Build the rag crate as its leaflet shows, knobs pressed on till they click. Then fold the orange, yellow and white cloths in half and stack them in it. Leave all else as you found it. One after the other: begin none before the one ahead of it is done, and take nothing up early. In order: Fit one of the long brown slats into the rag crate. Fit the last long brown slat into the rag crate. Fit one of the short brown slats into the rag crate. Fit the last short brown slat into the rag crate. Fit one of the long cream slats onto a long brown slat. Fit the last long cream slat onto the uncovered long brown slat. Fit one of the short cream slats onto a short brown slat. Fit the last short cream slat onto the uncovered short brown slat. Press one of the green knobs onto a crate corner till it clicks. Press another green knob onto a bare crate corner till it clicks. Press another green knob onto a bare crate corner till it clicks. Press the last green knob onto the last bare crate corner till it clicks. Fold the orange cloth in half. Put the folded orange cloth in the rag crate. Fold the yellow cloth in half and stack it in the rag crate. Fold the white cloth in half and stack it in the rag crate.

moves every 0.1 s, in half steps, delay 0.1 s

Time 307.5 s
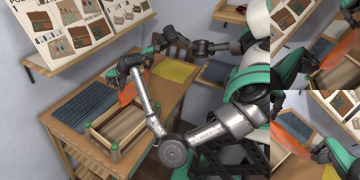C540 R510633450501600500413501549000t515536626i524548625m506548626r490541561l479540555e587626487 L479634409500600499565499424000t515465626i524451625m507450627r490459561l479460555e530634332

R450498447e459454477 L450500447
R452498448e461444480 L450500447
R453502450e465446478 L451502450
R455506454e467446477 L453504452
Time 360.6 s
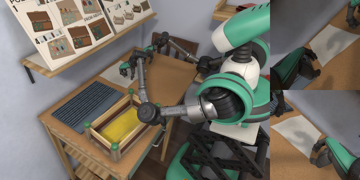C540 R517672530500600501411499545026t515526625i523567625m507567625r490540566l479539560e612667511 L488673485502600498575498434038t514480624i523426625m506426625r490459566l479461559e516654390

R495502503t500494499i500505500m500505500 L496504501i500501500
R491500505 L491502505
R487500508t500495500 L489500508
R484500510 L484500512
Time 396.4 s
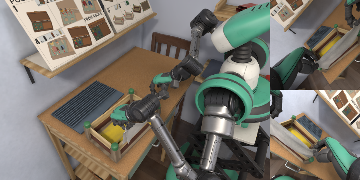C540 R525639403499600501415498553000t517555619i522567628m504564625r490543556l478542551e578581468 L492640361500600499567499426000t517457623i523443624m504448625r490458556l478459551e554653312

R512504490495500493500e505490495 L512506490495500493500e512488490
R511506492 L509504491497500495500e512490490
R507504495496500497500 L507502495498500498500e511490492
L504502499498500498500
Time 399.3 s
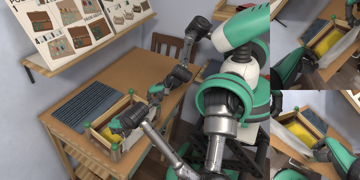C540 R521655406507600495415509552000t517555619i522567628m504564625r490543556l478542551e573593473 L488657364509599492567488427000t517457623i523443624m504448625r490458556l478459551e557651310

R467526527498500500500e488548524 L469526527e488486498
R467524527e490548523 L469524527500500500500e480478499
R469526527e491548519 L467524527
R467524529e494538515 L465522529
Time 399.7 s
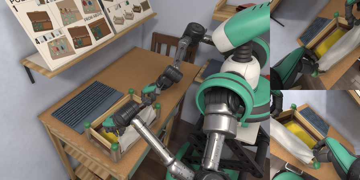C540 R515661412508600494415510552000t517555619i522567628m504564625r490543556l478542551e571603478 L481662369510599491567487427000t517457623i523443624m504448625r490458556l478459551e552646310

R465520529500500500500e496534514 L465520531500500500500
R467522529e496538514 L467520529
R467520529498500500500e496536512 L467518529
R467520529e498532512 L465518529
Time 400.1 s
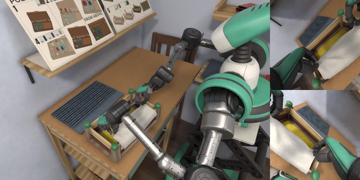C540 R508665418509599494415510552000t517555619i522567628m504564625r490543556l478542551e570610481 L474666375511599491566486427000t517457623i523443624m504448625r490458556l478459551e546641311

R467520527e499534508 L467518529500500500500
R470520526500500500500e499528506 L468518525
R472518524 L472518522
R476520521500500500500 L479522519
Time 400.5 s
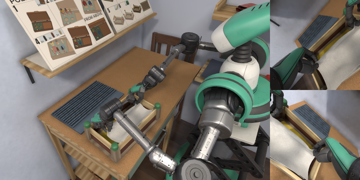C540 R501669423509599493415511552000t517555619i522567628m504565625r490543556l478542551e570615482 L468671380511599490566485427000t517457623i523443624m504448625r490458556l478459551e539634312

R481518515 L481518517
R486518512e500522502 L484518514
R488516510e500526500 L488514512
R491514509e500524500 L491512509
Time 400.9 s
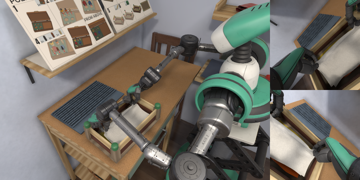C540 R498673426509599493415511552000t517555619i522567628m504565625r490543556l478542551e570619482 L464675383511599490566486427000t517457623i523443624m504448625r490458556l478459551e536630313

R493510507 L493508507
R495508505 L495508505
hold
hold
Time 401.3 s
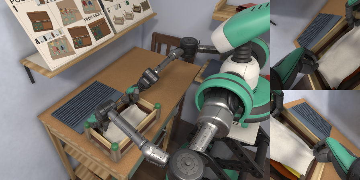C540 R496675427509599493415511552000t517555619i522567628m504565625r490543556l478542551e570621482 L463676385511599491566486427000t517457623i523443624m504448625r490458556l478459551e535628314

hold
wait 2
Rt498470506i502496497m502499500r500497510l501498509 Lt501484493i499506499m501508496r500500501
Rt498461506i503499497m502502500 Lt499496497i499500500m501499498r500500503l500500502
Rt498459505i503501497 Lt498511501i500493501m502488500r500502508l501502507
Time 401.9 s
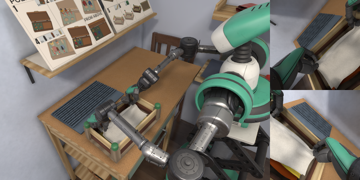C540 R496675427509599493415511552005t516544622i523563626m505564625r490541561l479540555e570621482 L463676385511599491567486427000t517457623i523443624m505448625r490458556l478459551e535628314

Rt499487501i501504500r500500502l500500502 Lt497516502i500491501m501486501r500501506l500501505
Rt500504500i499502501m500501500r500500501 Lt498518502i501491501m501487501l500501503
Rt500510500 Lt499509501i500496501m500494501r500500502l500500502
Li500499500
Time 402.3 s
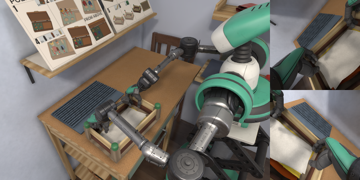C540 R496675427509599493415511552030t515522625i524567625m506567625r490540566l479539560e570621482 L463676385511599491567486427024t515473624i524434625m506433625r490459563l478460557e535628314

Lr500500502
Lt500499500r500500502l500500501
Rt500501500
Lr500501501l500501501
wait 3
R500498500 L500498500
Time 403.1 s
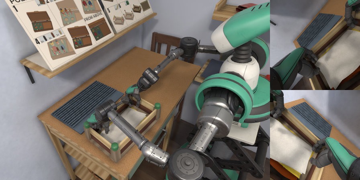C540 R496675427509599493415511552025t515527625i523566625m506567625r490540566l479539560e570621482 L463676385511599491567486427025t515473624i523433625m506433626r490460566l478461560e535628314

R500494500 L500494500
R500490500 L500490500
R500486500 L500486500
R500482500 L500482500
R500478500 L500476502
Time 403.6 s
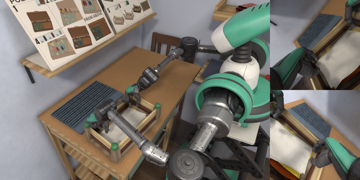C540 R496673427509599493415511552025t515527625i523566625m506567625r490540566l479539560e570620482 L463674384511599491567486427025t515473624i523433625m506433626r490460566l478461560e535628314

R500472500502500502500 L500472502502500502500
R500468500 L500468500
R500466500502500502500 L502466498502500502500
R502462500502500502500 L504462499502500502500
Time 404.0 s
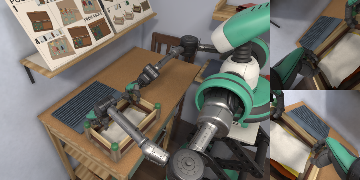C540 R496667427508600494415510552025t515527625i523566625m506567625r490540566l479539560e570617482 L463668385509599492567487427025t515473624i523433625m506433626r490460566l478461560e535628314

R502458498503500505500 L504458499504500503500
R504458499 L505458497504500503500
R505460497504500503500 L503460496503500505500
R503464496504500503500e503470496 L502464498
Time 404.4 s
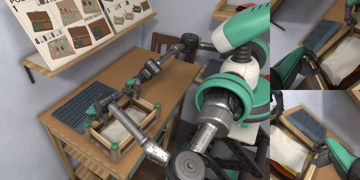C540 R497659427505600496415507552025t515527625i523566625m506567625r490540566l479539560e570614482 L463660384507600494567491426025t515473624i523433625m506433626r490460566l478461560e535629314

R503468496504500503500e503462494 L504468499502500502500
R502470498502500502500e504466499 L504472499502500502500
R504474499502500502500e504478501 L502476498
R502478500e502484498 L502478498502500500500
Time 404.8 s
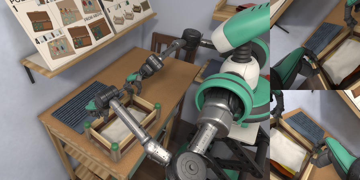C540 R497653426504600498415504552025t515527625i523566625m506567625r490540566l479539560e570607481 L464654384505600495567493426025t515473624i523433625m506433626r490460566l478461560e535629314

R502484498 L502482498502500500500
R500488498 L502488498
R500494498502500502500 L500494500500500502500
R500496502
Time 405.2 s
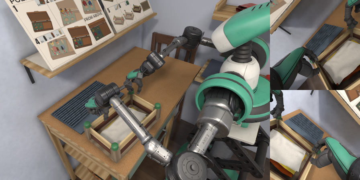C540 R497650426503600498415503552025t515527625i523566625m506567625r490540566l479539560e571606481 L464651384505600496567494426025t515473624i523433625m506433626r490460566l478461560e535629314

R502500502500500500500 L500498500
hold
hold
hold
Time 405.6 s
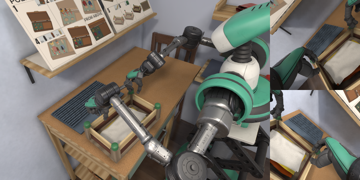C540 R497650426503600499415503552025t515527625i523566625m506567625r490540566l479539560e571606481 L464651384504600496567494426025t515473624i523433625m506433626r490460566l478461560e535629314

R504498499t500498500i500502500m500502500 L503498496t500503500i500497500m500498500
R508496499t500492500i500508500m500508500 L505496493t500509500i500491500m500492500
R512494498502500502500t500487500i500513500m500513500 L508494487502500500500t500514500i500486500m500487500
R516492499t500483500i500517500m500517500 L509492483502500502500t500517500i500484500m500483500
R523490498502500502500t500482500i500518500m500518500e506486511 L512492478502500502500t500518500i500483500m500483500
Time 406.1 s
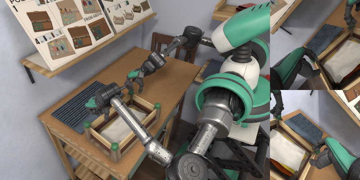C540 R499649426502600499415502552044t515517625i524576626m506577625r490540566l479539560e571605482 L465650382504600497567495426046t515483625i523422625m506423626r490460566l478461560e537632313

R529488498502500502500t500482500i500518500m500518500e510474514 L514488474502500502500t500518500i500483500m500482500
R533488499504500503500t500482499i500517500m500517500e512466512 L517486468504500503500t501518499i500486500m500483499
R537486498504500503500t500485498m500515500e510474512 L518484464503500505500t501515498i500486499m500485499
R541482496503500505500i500508499e510476512 L521484459503500505500
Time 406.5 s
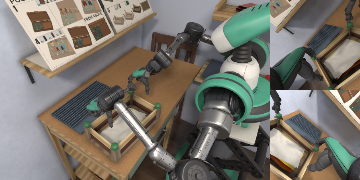C540 R505647426500600501415499552091t515494625i524600626m506599626r490540566l479539560e573600485 L468648376501600499568498426090t515506624i524402625m506400625r490460566l478461560e541639312

R545484495503500505500e512470512 L523484455502500502500t500504499i500495499
R547482495503500505500e517458507 L524480453504500503500
R547482495504500503500e517464509 L526480453503500505500
R549482496506500503500e515472508 L526482451503500505500
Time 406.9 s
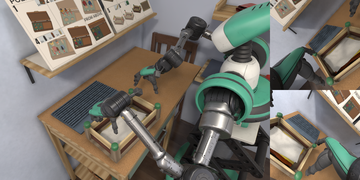C540 R514643425496600503415495552096t515488623i524604625m506606626r490540566l479539560e576593487 L472644367498600502568503426096t515512623i524394624m506394625r490460566l478461560e546646312

R547480497506500503500e517466505 L524480451503500505500
R547480497504500503500e522454500 L524480453504500503500e521516497
R547482495504500503500e525450496 L523480455504500503500
R543482497503500505500e525452494 L521482457501500504500
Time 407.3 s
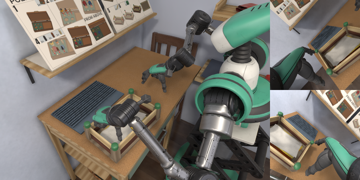C540 R523640424493600506415491552096t515488623i524604625m506606626r490540566l479539560e581585488 L477640358495600504568507427096t515513623i524394624m506394625r490460566l478461560e550650312

R539486496504500503500e521462495 L520484461501500504500
R533488497504500503500e517472497 L517486468502500502500
R529488498e517474497 L515488472502500502500
R524490500502500502500e517476497 L512490476
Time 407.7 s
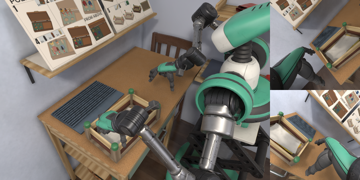C540 R531637424490599509415487552096t515488623i524604625m506606626r490540566l479539560e585578487 L481637350492599506567510427096t515513623i524394624m506394625r490460566l478461560e553653313

R520490499e517476495 L511492480502500500500
R516494499502500500500 L508494485502500500500
R511496498 L506496491
R506498499
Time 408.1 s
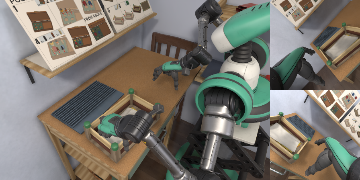C540 R535636424489599510416486552096t515488623i524604625m506606626r490540566l479539560e587574486 L483636346491599507567512427096t515513623i524394624m506394625r490460566l478461560e553654313

L500498498
hold
hold
hold
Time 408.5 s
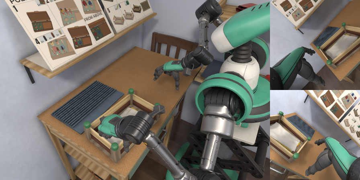C540 R535635424489599510416486552096t515488623i524604625m506606626r490540566l479539560e587574486 L483635346491599507567511427096t515513623i524394624m506394625r490460566l478461560e553654313

hold
hold
hold
hold
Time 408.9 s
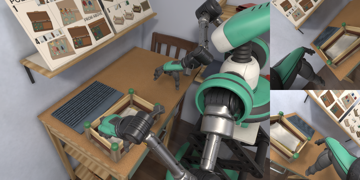C540 R535635424489599510416486552096t515488623i524604625m506606626r490540566l479539560e587574486 L483636346491599507567511427096t515513623i524394624m506394625r490460566l478461560e553654313

hold
hold
hold
hold
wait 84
done
